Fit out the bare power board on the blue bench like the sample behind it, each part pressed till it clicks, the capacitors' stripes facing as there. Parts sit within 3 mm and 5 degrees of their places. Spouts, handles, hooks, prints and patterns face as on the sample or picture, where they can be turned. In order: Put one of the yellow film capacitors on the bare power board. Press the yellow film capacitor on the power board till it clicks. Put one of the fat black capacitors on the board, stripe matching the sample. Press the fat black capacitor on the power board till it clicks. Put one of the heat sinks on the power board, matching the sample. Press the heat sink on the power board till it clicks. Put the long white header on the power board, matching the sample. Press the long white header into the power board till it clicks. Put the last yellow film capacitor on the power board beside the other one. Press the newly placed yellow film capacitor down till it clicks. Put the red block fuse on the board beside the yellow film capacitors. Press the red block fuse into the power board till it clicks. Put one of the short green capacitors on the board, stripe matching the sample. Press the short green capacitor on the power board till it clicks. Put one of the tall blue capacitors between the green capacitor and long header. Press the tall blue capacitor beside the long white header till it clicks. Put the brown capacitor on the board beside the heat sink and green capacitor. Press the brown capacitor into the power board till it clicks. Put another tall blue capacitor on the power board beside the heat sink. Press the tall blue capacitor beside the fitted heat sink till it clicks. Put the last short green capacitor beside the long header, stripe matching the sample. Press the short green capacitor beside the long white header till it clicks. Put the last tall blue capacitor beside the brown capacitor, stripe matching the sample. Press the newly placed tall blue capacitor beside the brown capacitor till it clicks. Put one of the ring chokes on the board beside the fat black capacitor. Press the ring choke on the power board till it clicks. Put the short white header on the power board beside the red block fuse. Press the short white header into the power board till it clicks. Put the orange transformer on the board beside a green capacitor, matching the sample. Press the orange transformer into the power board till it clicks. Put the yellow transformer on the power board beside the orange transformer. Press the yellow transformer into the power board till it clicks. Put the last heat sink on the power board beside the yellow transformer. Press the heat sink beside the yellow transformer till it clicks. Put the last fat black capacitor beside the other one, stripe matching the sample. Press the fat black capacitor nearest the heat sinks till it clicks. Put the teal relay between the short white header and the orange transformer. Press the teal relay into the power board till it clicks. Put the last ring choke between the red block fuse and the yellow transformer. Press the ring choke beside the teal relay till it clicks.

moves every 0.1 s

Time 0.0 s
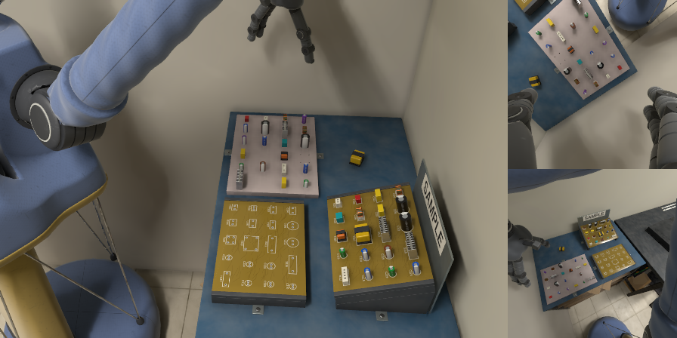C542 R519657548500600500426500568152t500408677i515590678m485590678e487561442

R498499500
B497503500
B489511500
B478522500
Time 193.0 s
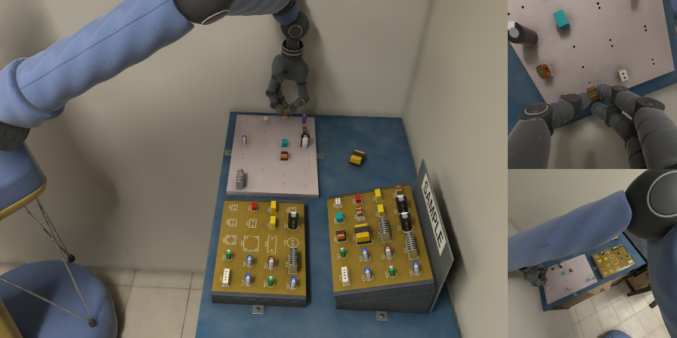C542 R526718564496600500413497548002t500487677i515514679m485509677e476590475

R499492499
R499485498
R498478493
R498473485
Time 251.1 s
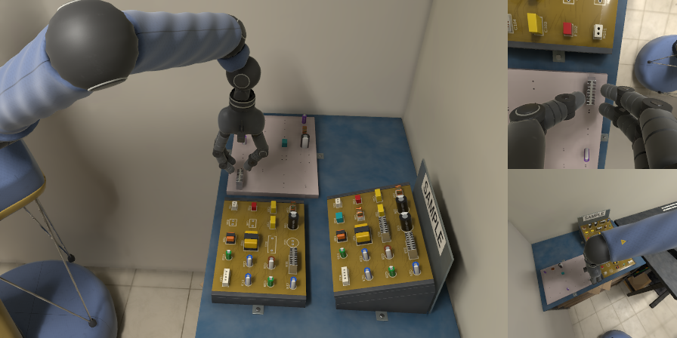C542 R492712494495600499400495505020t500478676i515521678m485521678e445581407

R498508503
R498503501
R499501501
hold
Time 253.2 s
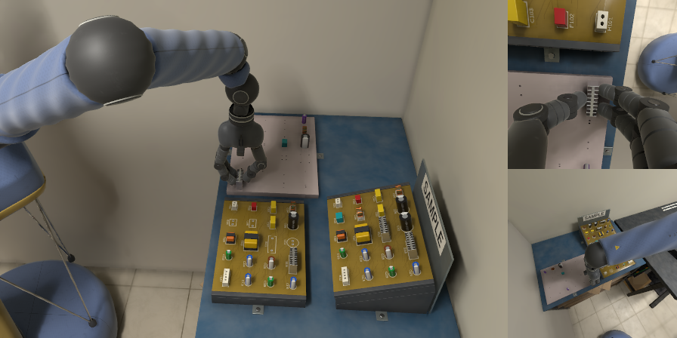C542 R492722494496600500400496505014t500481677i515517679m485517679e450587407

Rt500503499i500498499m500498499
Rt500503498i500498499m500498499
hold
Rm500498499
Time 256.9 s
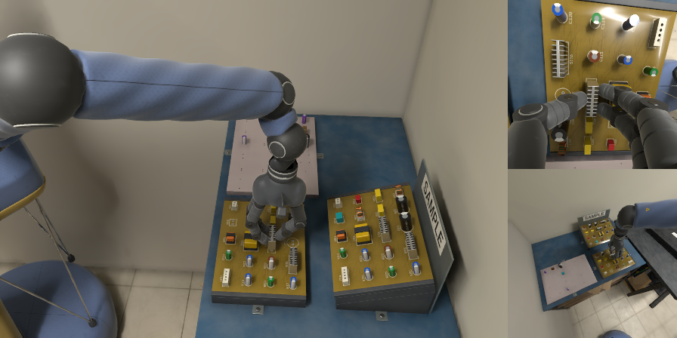C542 R512716439492600499400492505013t500481676i515517678m485517678e431584389

hold
R498499500
R498501500501500499500
R498502500
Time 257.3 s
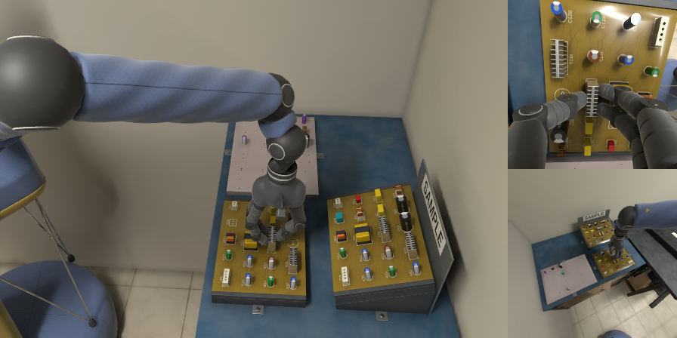C542 R512717440492600499400492505013t500481676i515517678m485517678e431584388

R499502499e504502502
R499501500e504501503
Re504503501
hold
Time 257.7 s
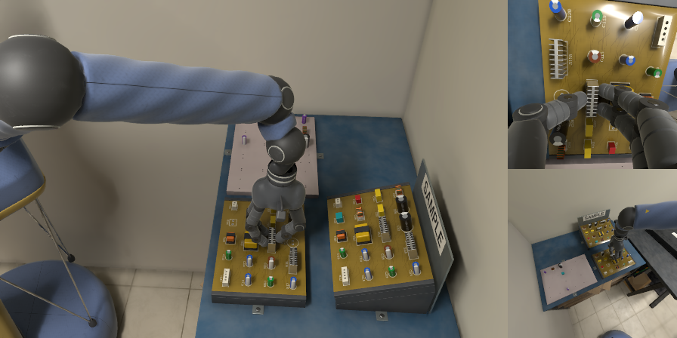C542 R512718439492600499400492505013t500481676i515517678m485517678e431584388

hold
R499499500t500501500m500499500
Rt500500501i500499500m500499500
Rt500498500i500502500m500502500
Rt500497500i500503500m500503500
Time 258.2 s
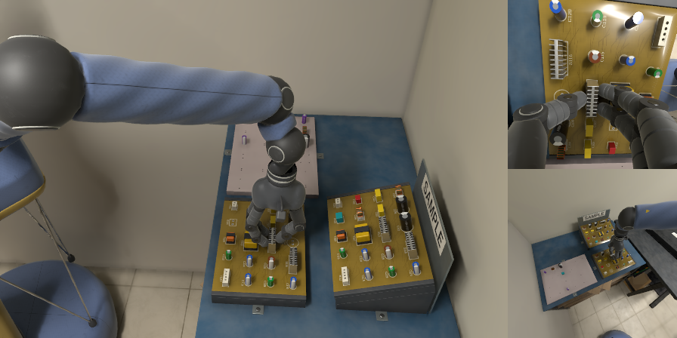C542 R512718439493600500400493505014t500481677i515517678m485517678e431584388

Ri500503500m500503500
Ri500503500
Rm500502500
Rm500502500
R498495500m500502500
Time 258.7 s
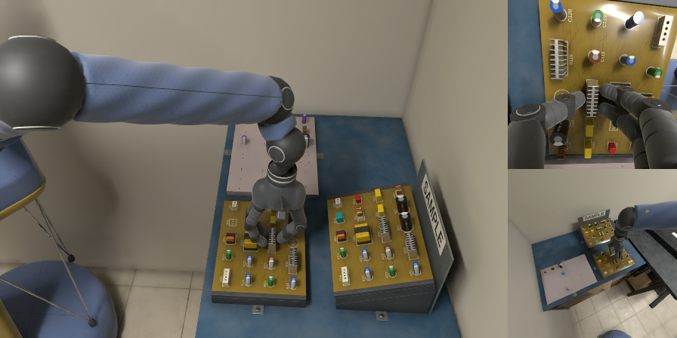C542 R512718439493600500400493505020t500478677i515521678m485520678e431584388

R498490500m500503500
R498485500m500501500
R497483501500500501500
R497486501m500499500
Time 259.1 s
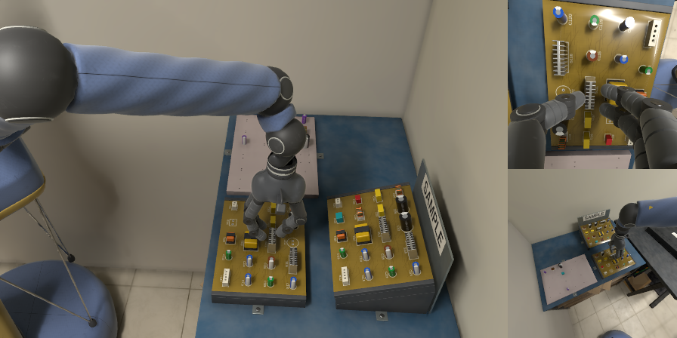C542 R511713440492600500400492505021t500478677i515521678m485522678e429581389

hold
hold
hold
R491498500
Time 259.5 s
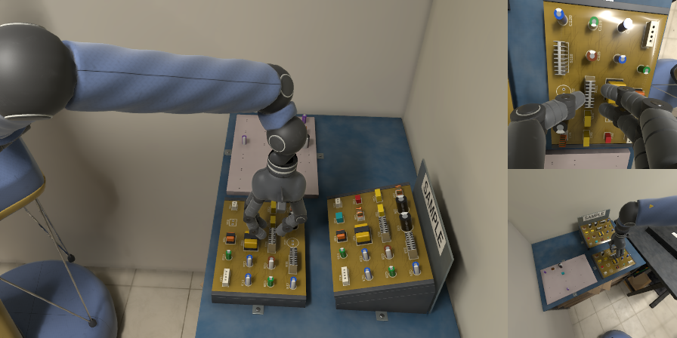C542 R511712440492600500400492505020t500478677i515521678m485521678e429581389

R484498501501500500500
R486499501
R491501500
R496502500
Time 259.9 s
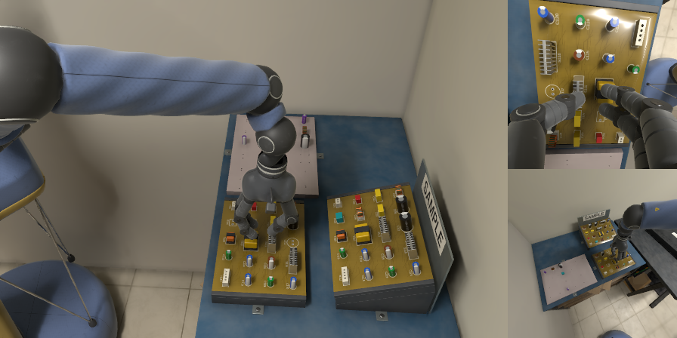C542 R506712440492600500400492505020t500478677i515521678m485521678e425580387

R499503501
R502504500
R504506499
R506510499
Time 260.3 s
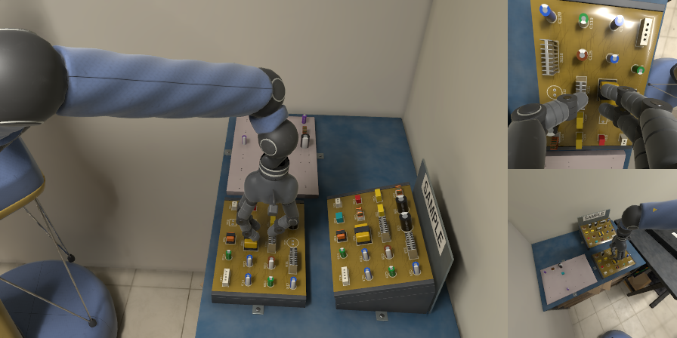C542 R508714440492600500400492505015t500483674i515521678m485521678e427581387

R506513499t500495502
R505516499t500490504
R502518499t500486506
R499516499t500481508
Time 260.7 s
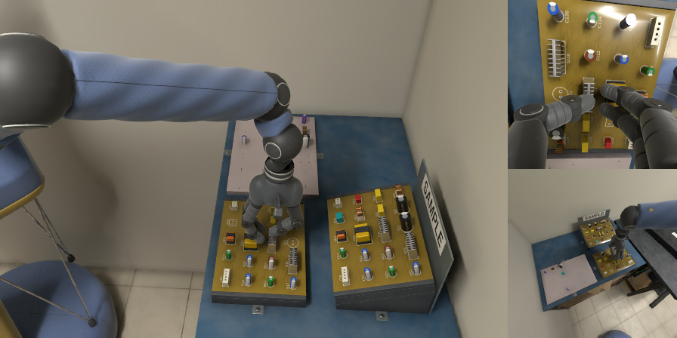C542 R510716440493600501400493505007t500492669i515521678m485521678e429583387

R494513499t500477511
R488505500t500473512
R484496501t500472512
R487490501t500473509
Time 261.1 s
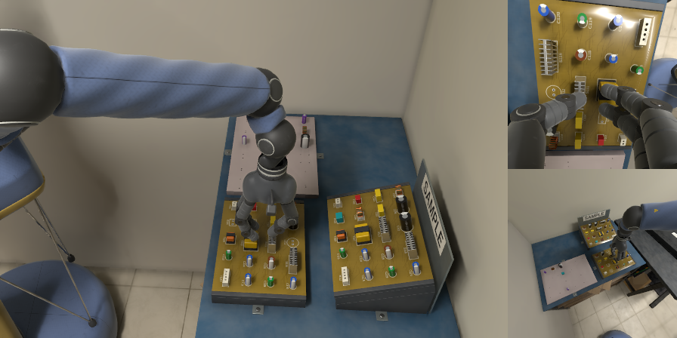C542 R506713440493600500400493505022t500476678i515521678m485521678e426582387

R493485500500501502500t500478506
R497488501t500491502
R497493501t500511497
Rt500516496
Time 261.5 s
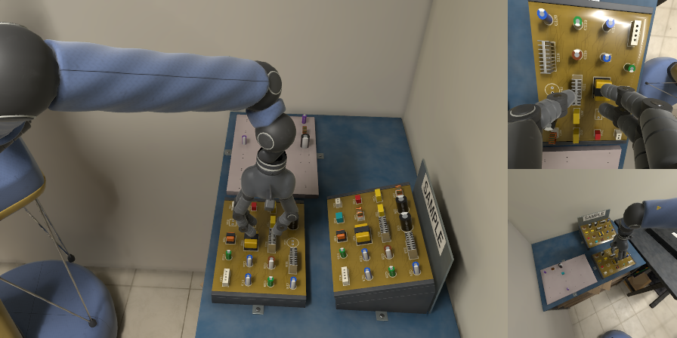C542 R505710440491600500401491506032t500467680i515521678m485521678e424579387

Rt500514496
R499497501t500506498i500501500m500501500
R500494503500499500500t500502499
R501490507
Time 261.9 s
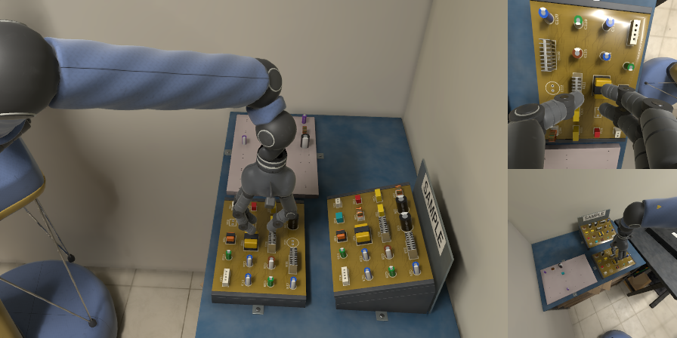C542 R506708441491600500401491505023t500476677i515522678m485521678e424579388

R505488517500497499500m500501500
R509488529500495499500
R513492540500494499500
R515495547501493499500
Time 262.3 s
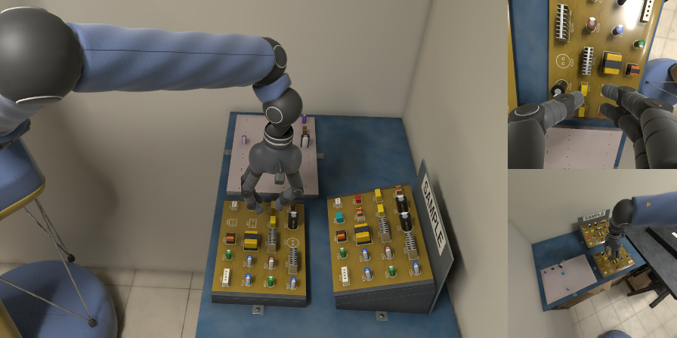C542 R511705455492600500400492497023t500476677i515522678m485522678e430578394

R516498550501492499500
R516498551501492499500e532502532
R517498552501492499500
R517498552501492499500
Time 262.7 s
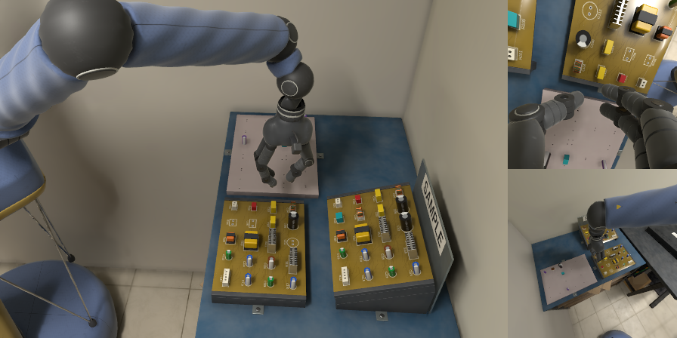C542 R518704475493600499401492486023t500476677i515522678m485522678e444577408

R517499552501492499500
R516499551501492498500
R517498551501492498500
R517497552501492498500
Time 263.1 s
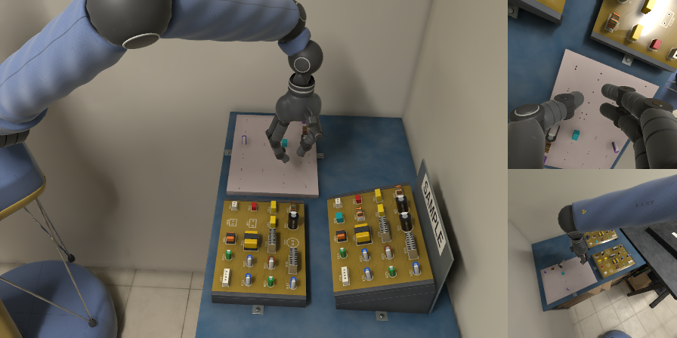C542 R527705500494600498404494473023t500476677i515522678m485522678e454576428

R517498552501492499500
R517499552501492499500
R516501549501492498500e521509541
R515503546501492498500e522516533
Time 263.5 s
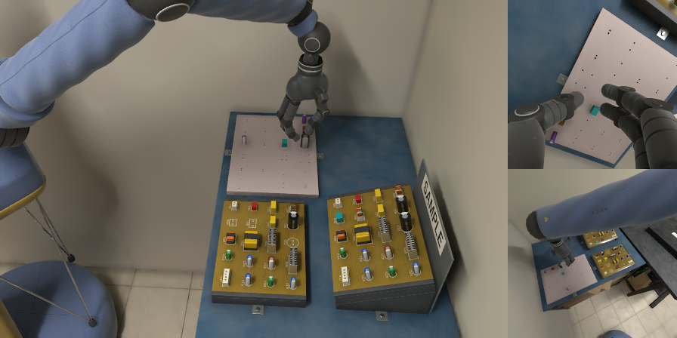C542 R534706523495600497408494461023t500476677i515522678m485522678e462576449

R513507538501494499500e519516530
R510512529501495499500e518518522
R506513517e517522507
R502512508501498499500e513519501
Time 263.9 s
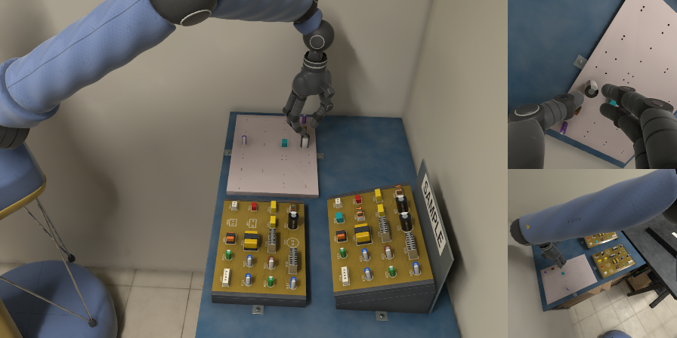C542 R538712534496600497411495456023t500476677i515522678m485522678e470583459

R500507503
R498501501
hold
hold
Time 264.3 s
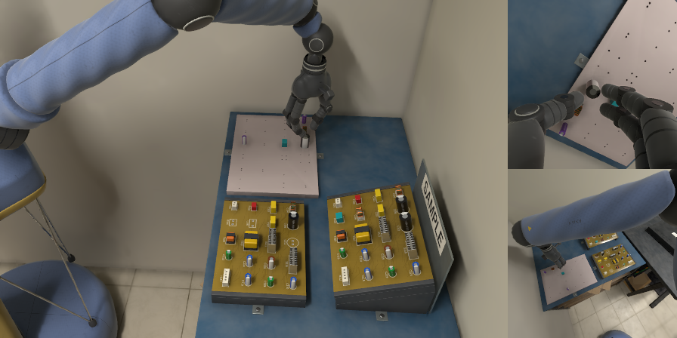C542 R538713535496600498411496455023t500476677i515522678m485522678e471585458

R499499500
hold
R499499500
R499502499
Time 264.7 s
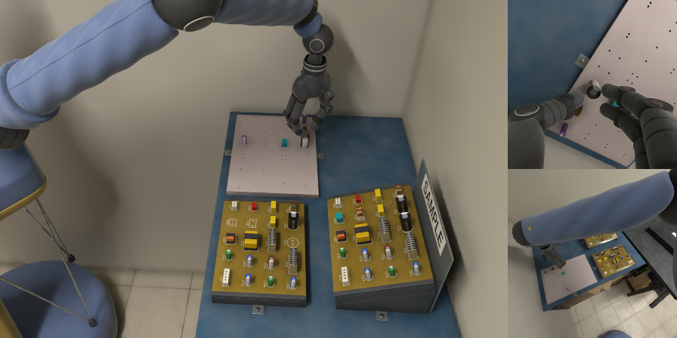C542 R539714535496600498411496455023t500476677i515522678m485522678e471585458

R500506499
R500510499
R500513499
R499511499
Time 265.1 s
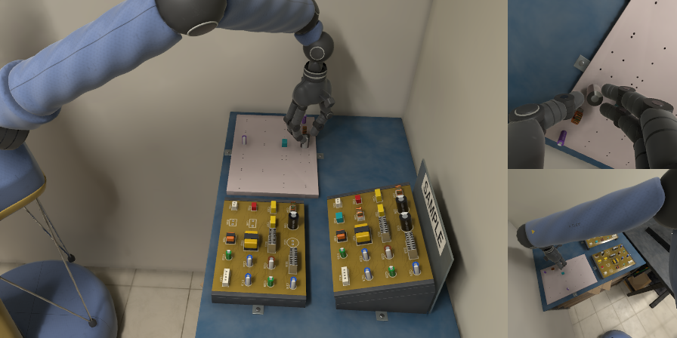C542 R539719534496600498411496455023t500476677i515522678m485522678e473587459

R498508499
R498503500
hold
hold
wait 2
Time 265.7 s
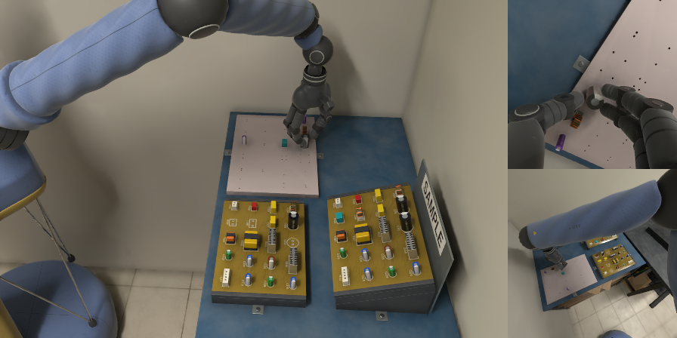C542 R539721534496600498411496455023t500476677i515522678m485522678e473588459

Rt500505500i500495500m500496500
Rt500506500i500494500m500495500
Rm500495500
Rt500502499i500499499m500499499
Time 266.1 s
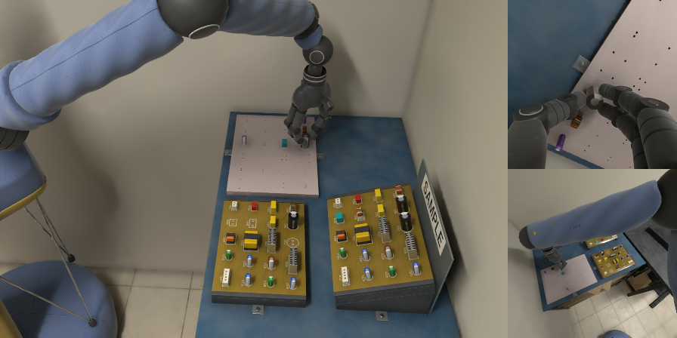C542 R539721534496600498411496455016t500480677i515518679m485519678e473588459

Rt500503498i500498499m500499499
hold
Rt500504499i500496499m500496499
hold
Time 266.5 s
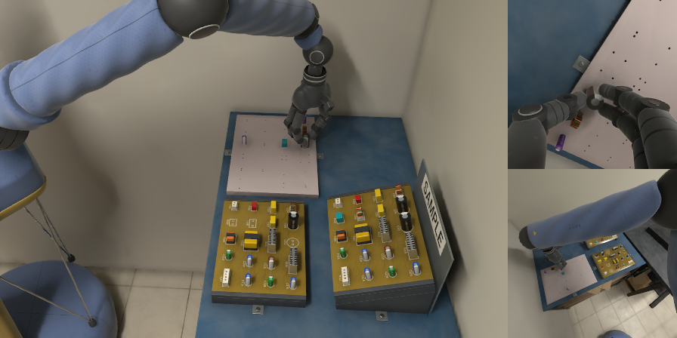C542 R539721534496600498411496455015t500481677i515518678m485519678e473588459

hold
R498494500
R498490500
R499486500
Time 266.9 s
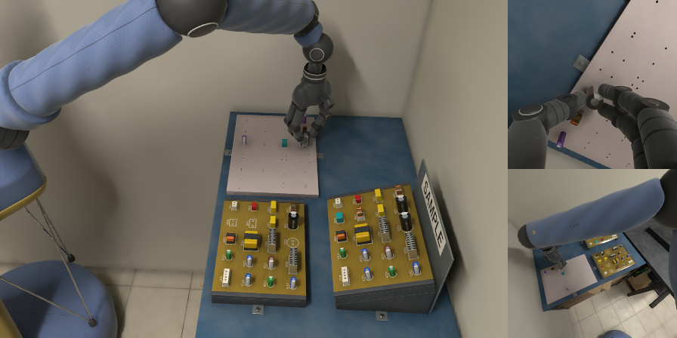C542 R539718534496600498411496455015t500481677i515517678m485519678e473587458

R499485500
R499489500
hold
hold
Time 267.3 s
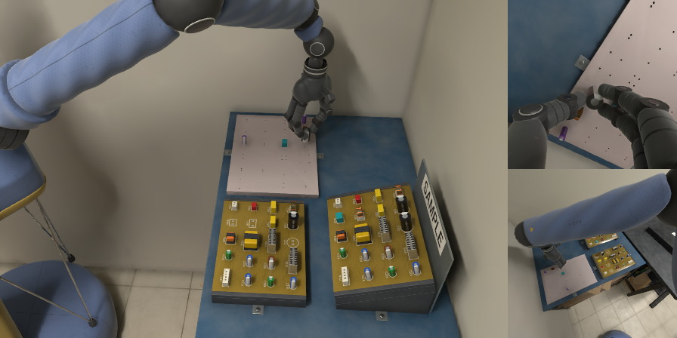C542 R539715534496600498411496455015t500481677i515517678m485519678e472586458

hold
R498492500500501500500
R498485499500504500500
R497477493500513499500
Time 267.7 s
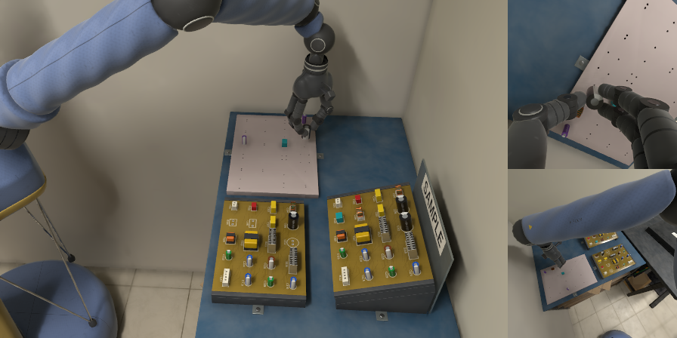C542 R539712533496600498409496460015t500481677i515517678m485519678e471584458

R496473486500522499500
R494475475500530499500
R492481466499535499500
R491488461499537499500
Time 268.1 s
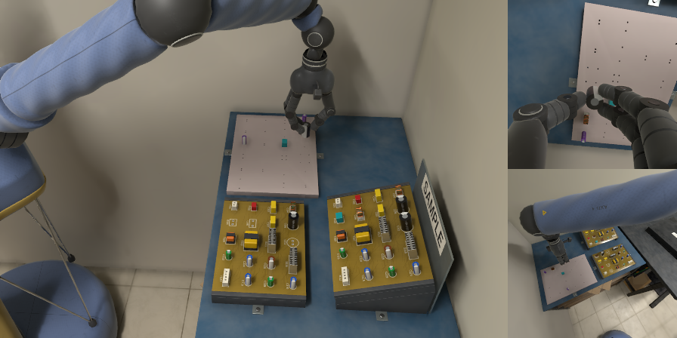C542 R537702521498600499400498505015t500481677i515517678m485519678e467584444

R492492460499538499500
R491496460499537500500e492507466
R491498460499538500500e489504468
R491498461499537499500e486500471
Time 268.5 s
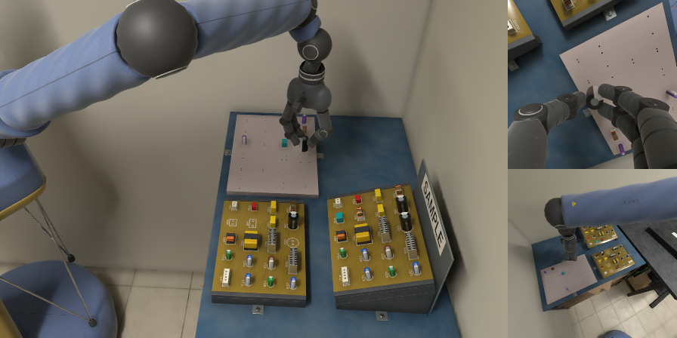C542 R534701504499600500419499559015t500481677i515517678m485519678e463588426

R491499459499537499500e486502470
R491498459500537500500e484499473
R492499460500537500500e484501473
R492498460500538499500e483499475
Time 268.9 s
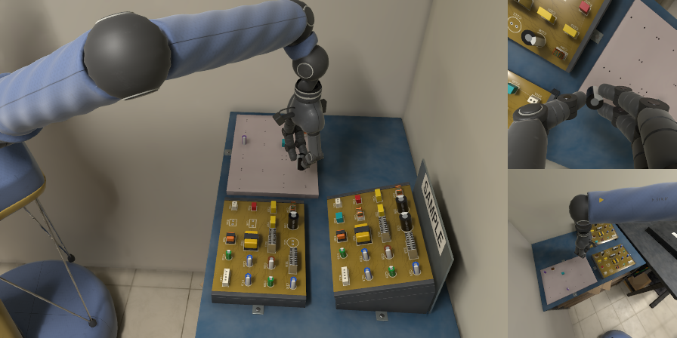C542 R531701488500600501457499590015t500481677i515517678m485519678e455588412

R491498459500538500500e483504472
R491497460500537500500e481499477
R491499460500537500500e481499478
R491497460500538500500e482507473
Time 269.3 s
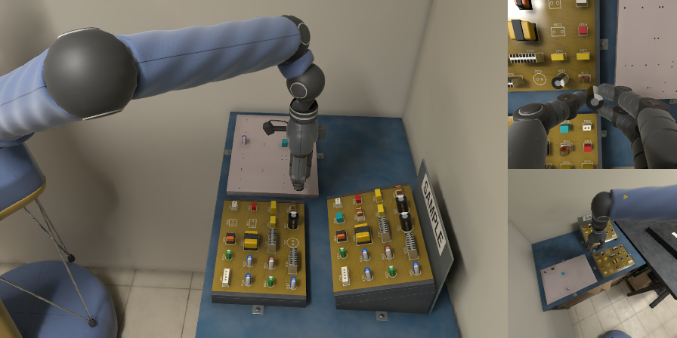C542 R528702470501600502514498599015t500481677i515517678m485519678e445587399

R491498461500537500500e482504477
R491500460500537500500e479496483
R491500460500537500500e480502480
R491504461501536500500e483512475
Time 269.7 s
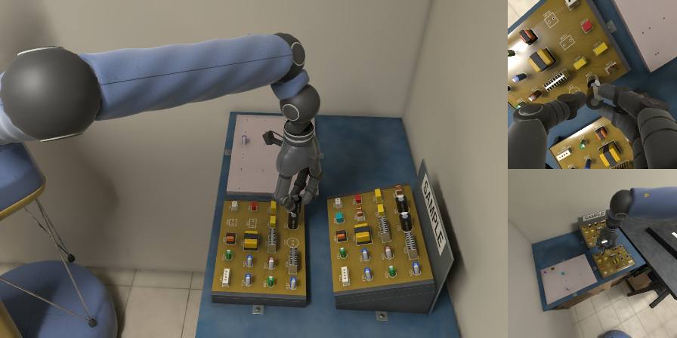C542 R524702450502600502570497571015t500481677i515517678m485519678e435588389

R492508463501533500500
R494517474500523500500
R496523487500513500500
R498521496500506500500
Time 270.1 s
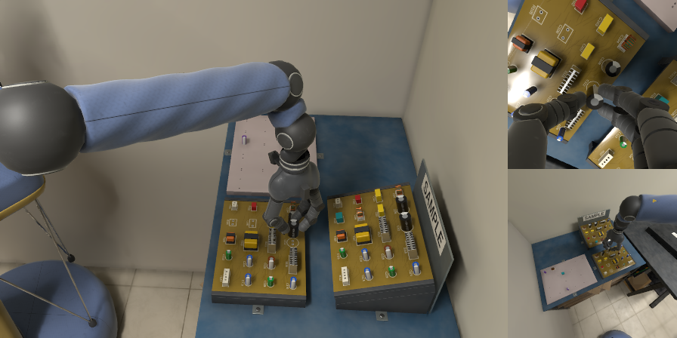C542 R522711441503600503589496546015t500481677i515517678m485519678e431594380

R499516499
R499508500
R498502500
hold
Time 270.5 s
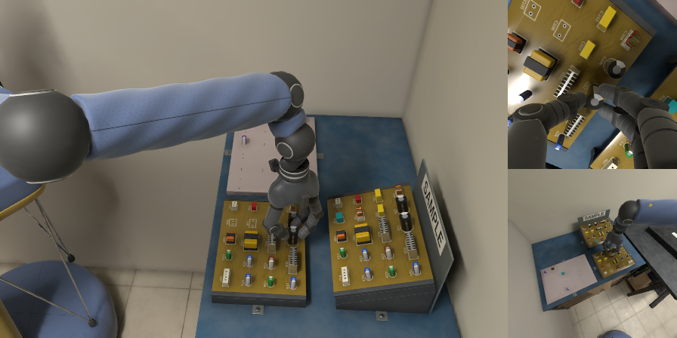C542 R523715440503600502589496545015t500481677i515517678m485519678e432597379

hold
hold
hold
R500500501
R500500502499501500500
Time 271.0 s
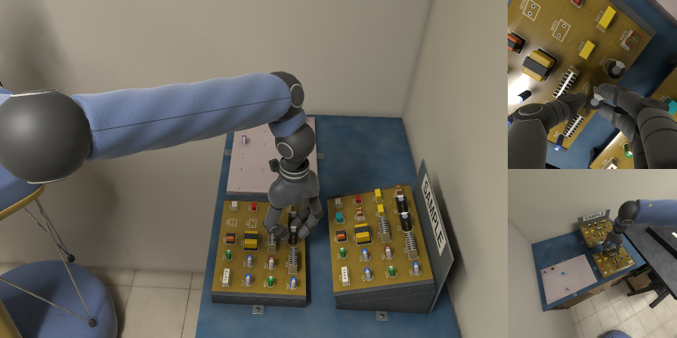C542 R523715441503600502589496545015t500481677i515517678m485519678e432597379

R500500501
R499500500500500500500
R498501500
R498502500
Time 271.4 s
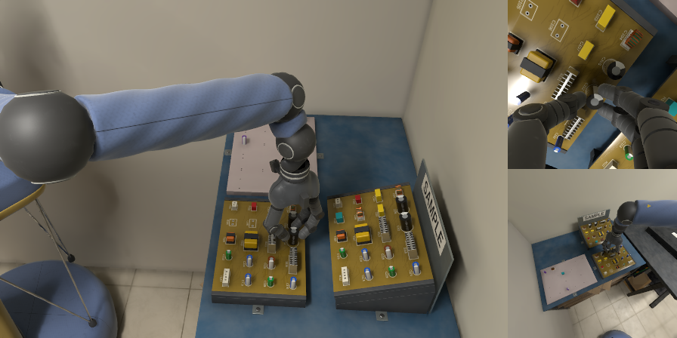C542 R523716441503600502589497545015t500481677i515517678m485519678e433598380

R499501500
hold
hold
hold
Rt500502499i500499500m500499500
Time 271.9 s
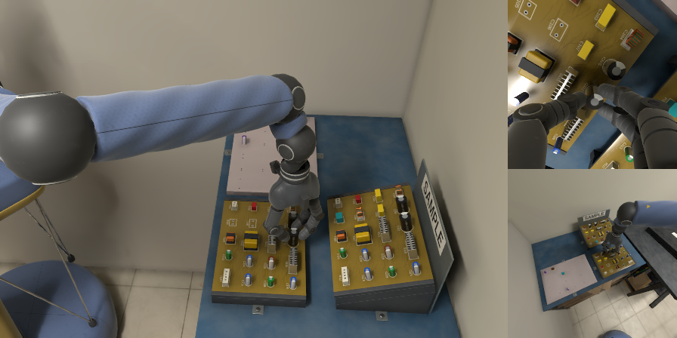C542 R523717441503600502589497545015t500481677i515517678m485519678e433598380

R499499500t500499500i500499500m500499500
Rt500498500i500501500m500501500
Rt500497500i500503500m500503500
Rt500497500i500504500m500504500
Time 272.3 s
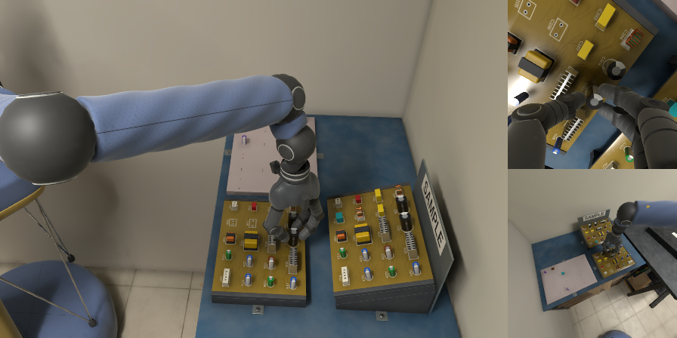C542 R523717441503600502589497545017t500479677i515518678m485519678e434598380

hold
Ri500503500m500501500
hold
R498495500i500501500
R498489500
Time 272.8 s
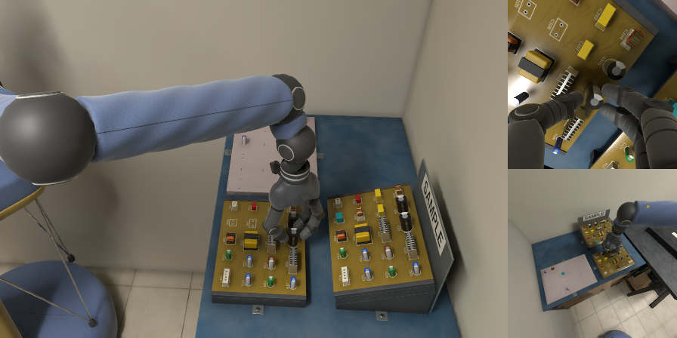C542 R523717441503600502589497545024t500476677i515522678m485523678e433598380

R499485501500500499500
R500483501501500498500
R500486501501500497500
hold
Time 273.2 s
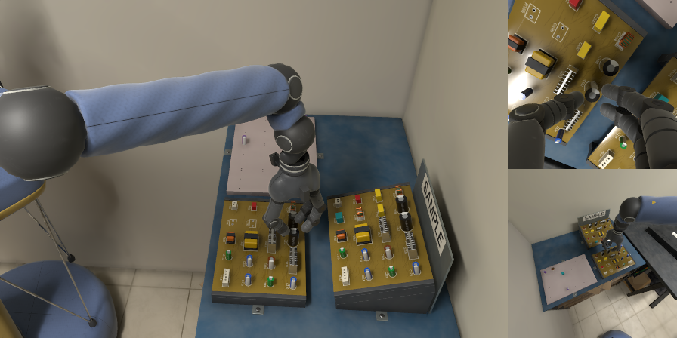C542 R523710441505600503589494545024t500476677i515522678m485523678e430596379

hold
hold
hold
R507498504501500499500
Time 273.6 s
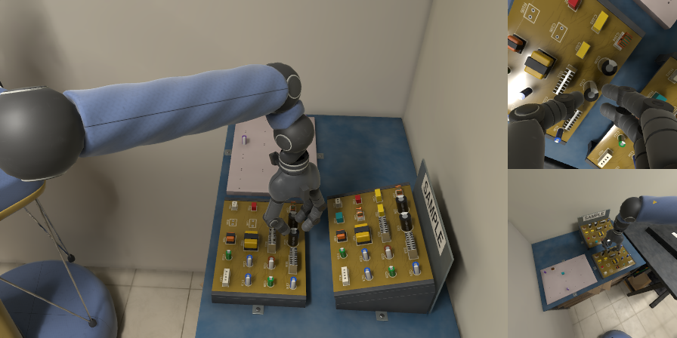C542 R524710441506600503589494545024t500476677i515522678m485523678e430596379

R514498507
R512500506501500499500
R506501504
R501501502
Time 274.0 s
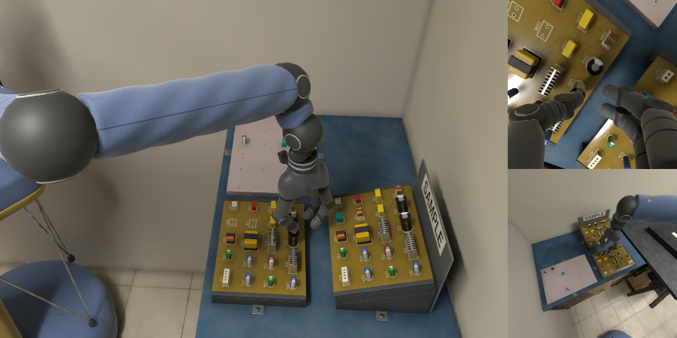C542 R529711444507600504589492545024t500476677i515522678m485522678e434598380

R499502500
R496504499
R493507497
R492511497
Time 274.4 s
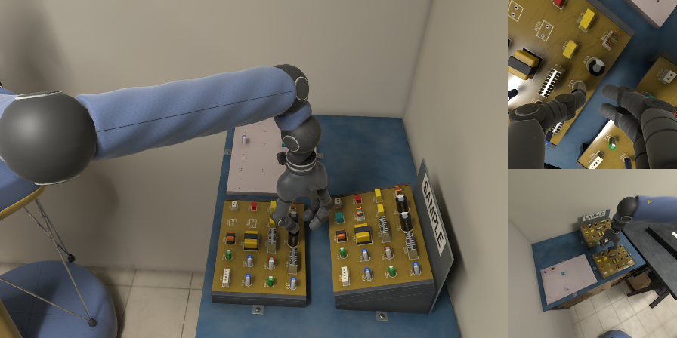C542 R528712444507600504589492545021t500479676i515522678m485522678e434598379

R492514497t500495502
R493517498t500492503e500505497
R494518498t500488505e501506497
R498517500t500483508
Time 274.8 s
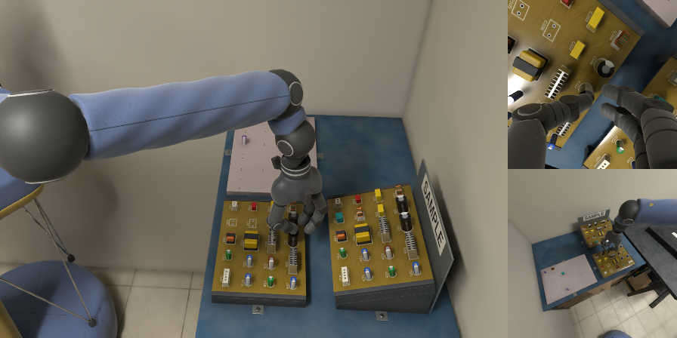C542 R525714442507600504589492545010t500490669i515522678m485522678e433598379

R502514502t500478510
R508507505t500475511
R512498507t500473511
R509491505t500476509
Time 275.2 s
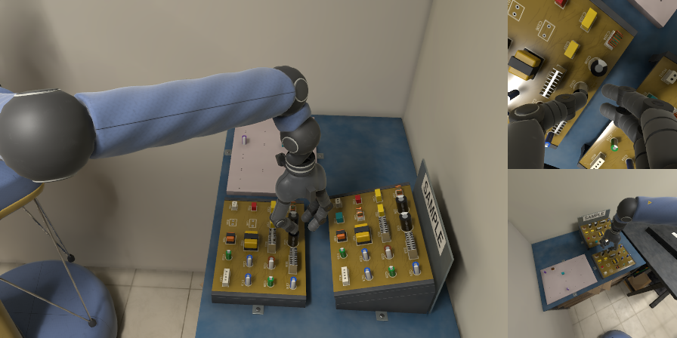C542 R528712444506600504589493545022t500478676i515522678m485522678e435598381

R504487503t500481506
R499488501t500488503
Rt500506498
R497496500t500514496
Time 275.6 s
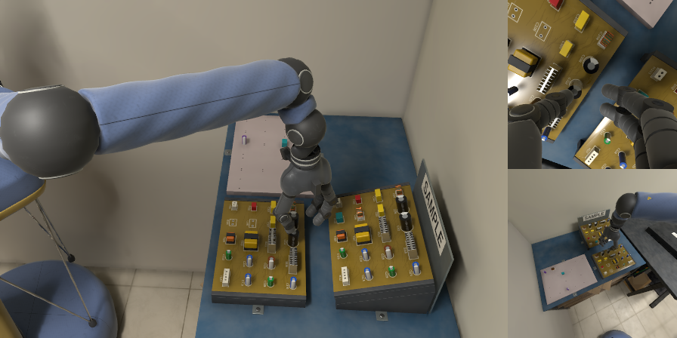C542 R530709444507600504589492545040t500460682i515522678m485522678e434597381

Rt500514496
R499498501t500512497i500496500m500496500
R499494503500498500500t500514495i500492497m500493498
R498489507499494500500t500505499i500497500m500497500
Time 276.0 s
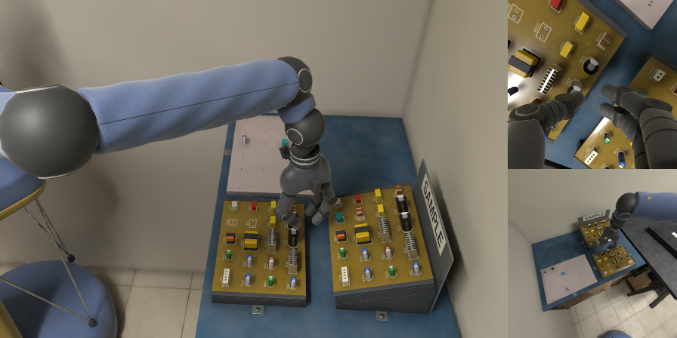C542 R530708445507600504588492546017t500479676i515519678m485519678e434596381

R497487517499488500500t500510496i500492497m500493497
R497488529498482500500t500518493i500486495m500486495
R497492539498476501500t500497502i500502501m500501501
R497495548498470501500t500491504m500506503e522490529
